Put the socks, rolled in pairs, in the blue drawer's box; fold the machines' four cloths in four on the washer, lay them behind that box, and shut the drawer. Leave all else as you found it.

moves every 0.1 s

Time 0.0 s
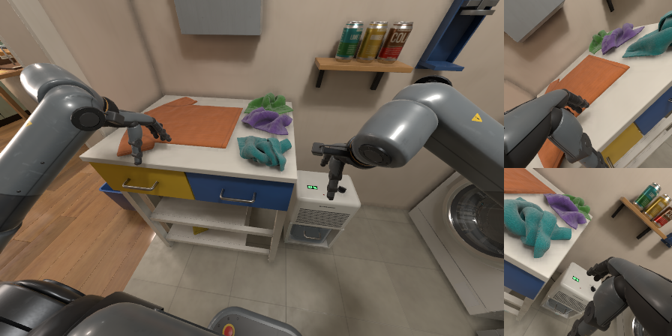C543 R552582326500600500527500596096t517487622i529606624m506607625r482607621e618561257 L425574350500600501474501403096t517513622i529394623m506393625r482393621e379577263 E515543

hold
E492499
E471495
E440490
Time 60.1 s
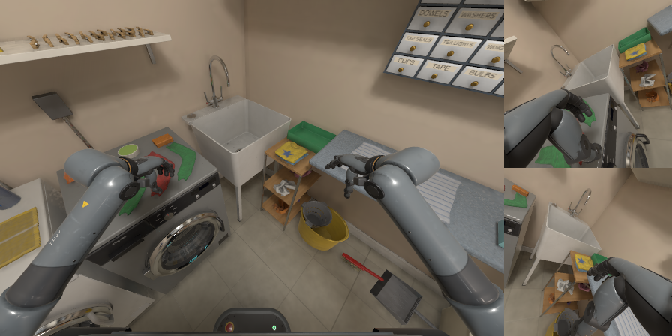C545 R574610340498600510486490598096t517487622i529606623m506607625r482607621e608603237 L424610340502599510485510402052t517487623i527419625m506419625r484419621e390603234 E500546

B500500525
B500500521
R501500500 B500500516
R501500499 L501500501 B500500511
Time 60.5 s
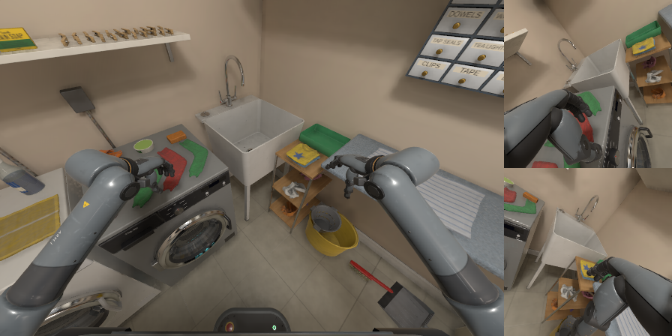C545 R574610340498600510486490598096t517487622i529606623m506607625r482607621e608603236 L424610340502599510485510402052t517487623i527419625m506419625r484419621e391603236 E500546

B500501507
B501501504
B506501508
B514501518
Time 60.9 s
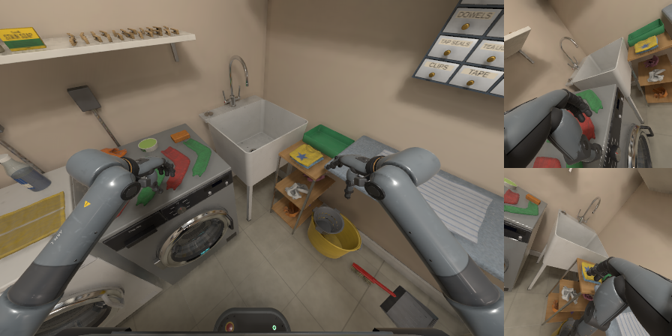C545 R574610340498599510486490598096t517487622i529606623m506607625r482607621e608603237 L424610341502599510485510402052t517487623i527419625m506419625r484419621e390603237 E500546

R499500503 L499501502 B524501532
L498502503 B533502543
L497502503 B541502553
B547503561
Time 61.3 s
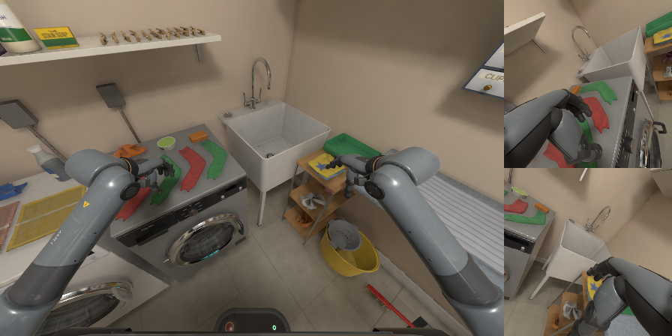C545 R574610340498599510486490598096t517487622i529606623m506607625r482607621e608603236 L424610341502599510485510402052t517487623i527419625m506419625r484419621e390603236 E500546

R499500501 B551503567
R498500501 B554504571
B556504573
B556504573
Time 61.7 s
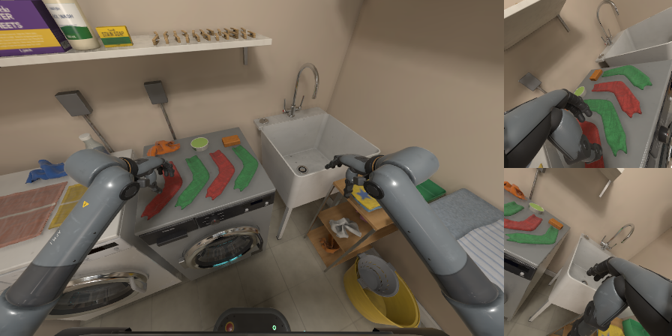C545 R574610340498600510486490598096t517487622i529606623m506607625r482607621e607603236 L424610341502599510485510402052t517487623i527419625m506419625r484419621e390603236 E500546

B553504570
L499500499 B550504565
B545503558
B538502547
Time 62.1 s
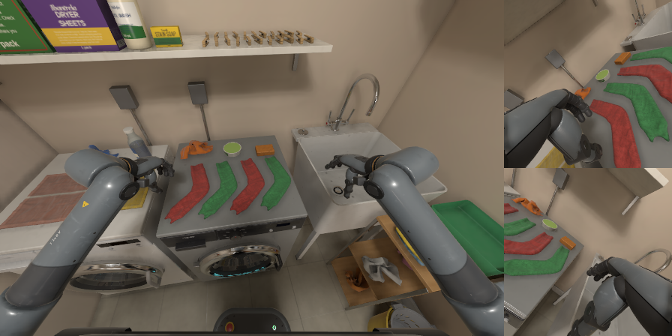C546 R574610340498600509486490598096t517487622i529606623m506607625r482607621e608603236 L424610340502600510485510402052t517487623i527419625m506419625r484419621e390603235 E500546

R501499498 B529502537
B520501527
L502498497 B511501515
R502499496 L502498498
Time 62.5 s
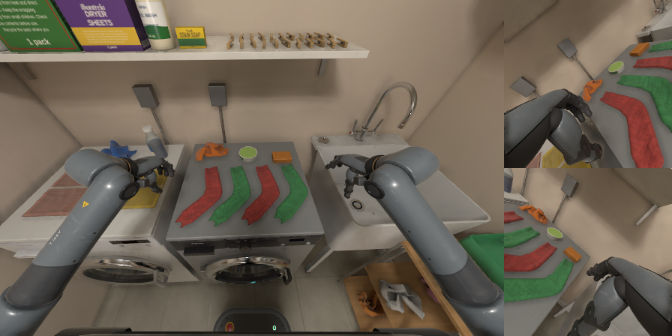C546 R574610340498600509485491598096t517487622i529606623m506607625r482607621e608603236 L424610340502600509485510402052t517487623i527419625m506419625r484419621e391603235 E500546

R502499496
hold
hold
hold
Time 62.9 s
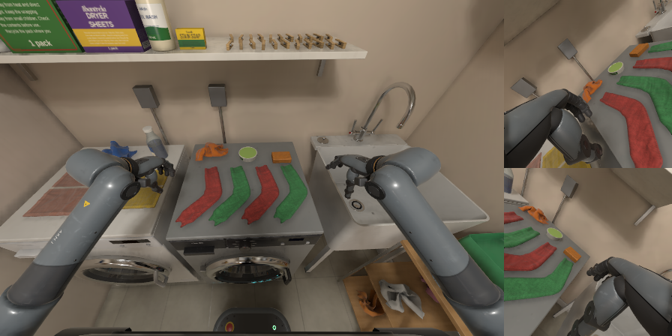C545 R574610340498599510486490598096t517487622i529606623m506607625r482607621e608603236 L424610341502599510485510402052t517487623i527419625m506419625r484419621e390603237 E500546

hold
R500500500
hold
hold
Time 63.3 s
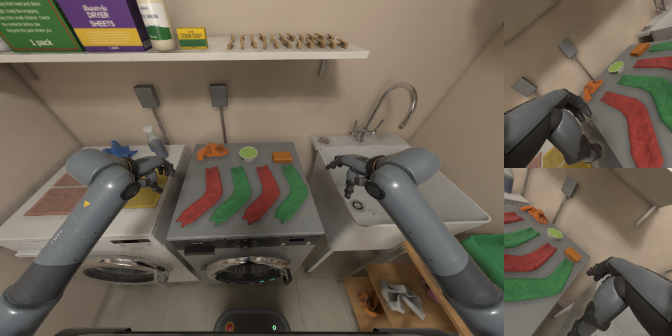C545 R574610340498600510486490598096t517487622i529606623m506607625r482607621e608603236 L424610341502599510485510402052t517487623i527419625m506419625r484419621e390603236 E500546

hold
B501500504
B506500517
B513500535
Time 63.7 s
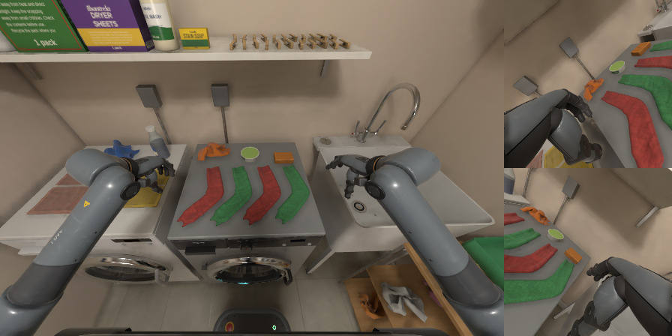C545 R574610340498599510486490598096t517487622i529606623m506607625r482607621e608603236 L424610341502599510485510402052t517487623i527419625m506419625r484419621e390603237 E500546

R498500502 L498501501 B518501549
R497501504 B520501552
B519501547
B515500534
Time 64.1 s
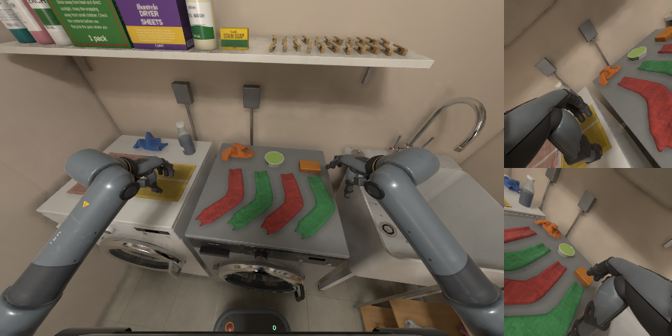C546 R574610340498600509486490598096t517487622i529606623m506607625r482607621e608603235 L424610340502600510485510402052t517487623i527419625m506419625r484419621e391603235 E500546

B508500518
L502498498
R502499497
L501499499
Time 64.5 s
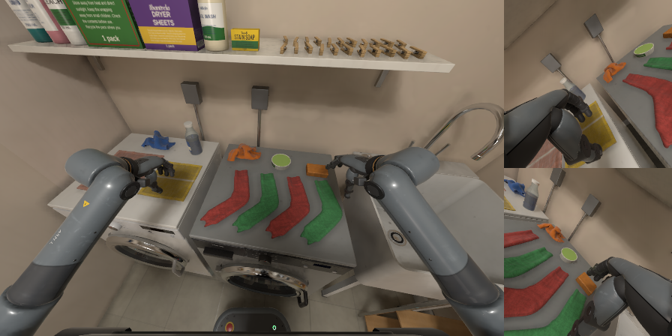C545 R574610340498600510486490598096t517487622i529606623m506607625r482607621e608603236 L424610341502599510485510402052t517487623i527419625m506419625r484419621e390603236 E500546

hold
hold
hold
hold
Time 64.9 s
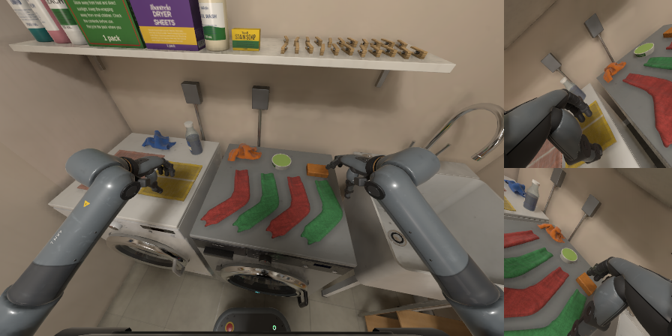C545 R574610340498600510486490598096t517487622i529606623m506607625r482607621e608603235 L424610341502600510485510402052t517487623i527419625m506419625r484419621e391603236 E500546

hold
hold
R500500500
R497503504t500505501i499495501m500494500r500495500 L508503498500502500500t500494500i500505500m500505500r500505500
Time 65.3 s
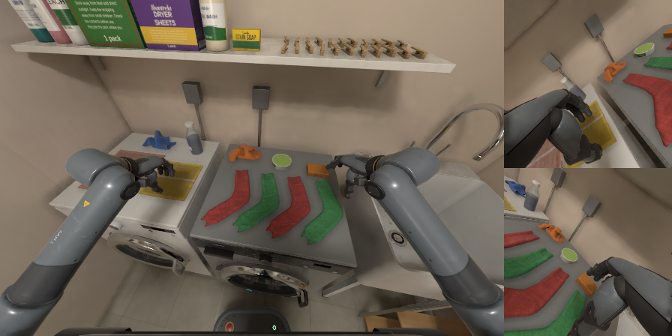C545 R574610340498600510486490598096t517487622i529606623m506607625r482607621e608603236 L424610341502599510485510402052t517487623i527419625m506419625r484419621e390603236 E500546

R493508511499501500500t500511502i499489501m500489500r501489500 L523507495499505500500
R490511515498502500500i499489501m500488500r501488500 L533509493499507501500i500505500m500505500r500505500
R489513517498502500500t500512500i499488500m500488500r501489500 L535510493499507501500t500501500i500501500m500501500r500504500
R489513517499502500500t500511500i499488500m500488500r501488500 L536511493498508500500t500494499i500504499m500502499
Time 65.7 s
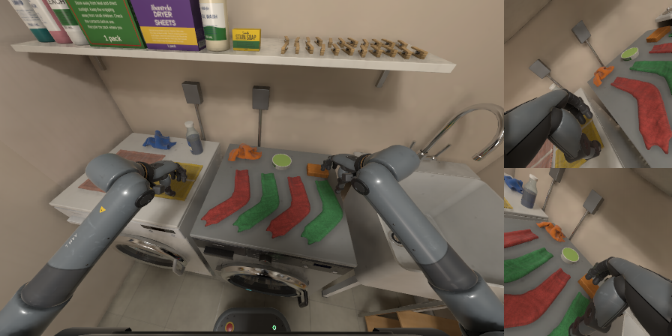C545 R570615346499600507488493599078t517499624i528593625m506594625r483594621e606604242 L437614338501600508476509403041t517482623i526424625m506424625r485424621e392605238 E500546

R489512517499502500500t500510500i499489500m500488500r501488500 L536511492498508500500t500499500i500502500m500502500
R489511516498502499500t500512500i499489500m500488500r501488500 L535510492499508501500t500496500i500502500m500502500
R489512516498502500500t500512500i499489500m500488500r501488500 L535510492499508500500t501490499i500506500m500504500
R489512517499502500500t500510500i500495500m500495500r500495500 L536510493499508500500t500498500i500501500m500501500
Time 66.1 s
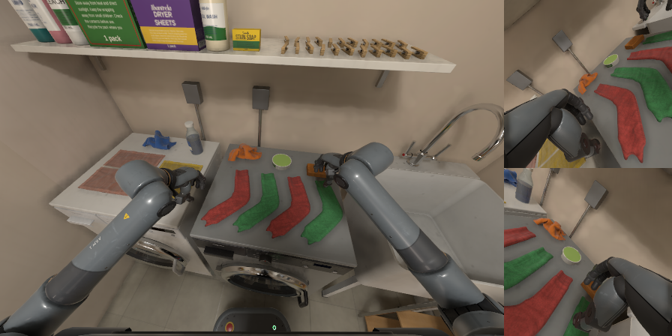C545 R566620353499600504491495599049t517513624i526579625m506579625r485579621e603605250 L452618335501600506464506407034t517478623i526428624m506427625r485426621e394606242 E500546

R488512517499502500500t500502500i500495500m500495500r500495500 L536510493499508500500t500502500i500499500m500499500
R489512516499502500500t500502500m500497500r500497500 L535510492498507500500m500498500
R489513516499502500500t500499500i500499500m500499500 L535511492498507500500t500504501
R489513515499502500500t500507499i500496499m500498499 L535511492499508500500
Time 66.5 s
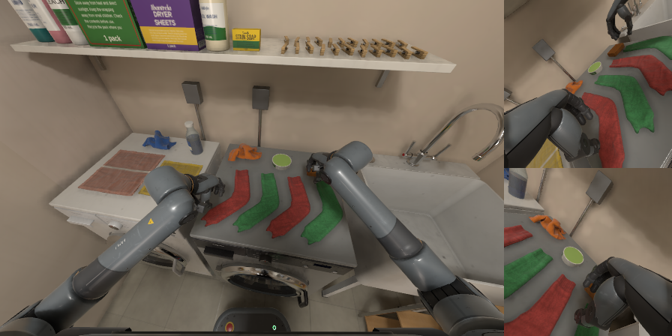C545 R561625359500600503493497600041t517517624i526574625m506575625r485575621e599606257 L466622331501600504455504411036t517479623i526427624m506426625r485426621e398609247 E500546

R490512515499501500500t500502500i500499500m500499500 L535510492499508500500
R491512514499501500500t500504500i500497500 L535510492499508501500
R491513513t500499500i500501500 L536511492499508501500
R491513513500501500500i500501500 L535511493499508500500
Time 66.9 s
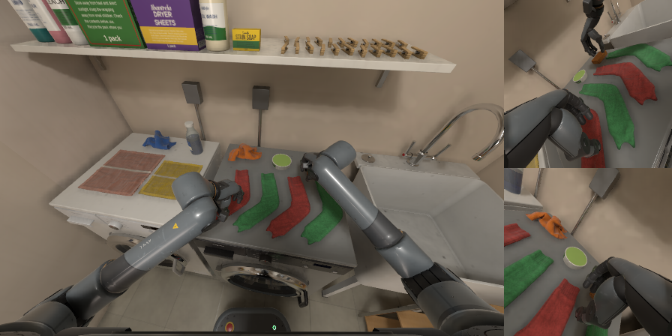C545 R556631366500600501495499600036t517521624i526572625m506574625r485574621e594607263 L484628328500600502443502418037t517480624i526427624m506426625r485426621e404612253 E500546

R492513512500502500500 L535511493499507500500
R492513511 L535512493499507500500
R493513510500501500500 L535513492499507500500
R494513509 L534514493499507499500
